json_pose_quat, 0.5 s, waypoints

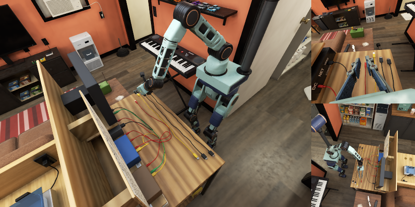R 509 -275 158, 14 -75 -65, -98 -19 1, 21. Base. Camera 800 487 889, -32 -58 -74, -80 59 -11
{"arm": {"position": [0.509, -0.275, 0.158], "rotation": [0.269, 0.704, -0.575, 0.320], "gripper": 0.021}, "base": [0.000, 0.000, 0.000]}

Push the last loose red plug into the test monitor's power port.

{"arm": {"position": [0.526, -0.307, 0.031], "rotation": [0.300, 0.640, -0.643, 0.294]}}
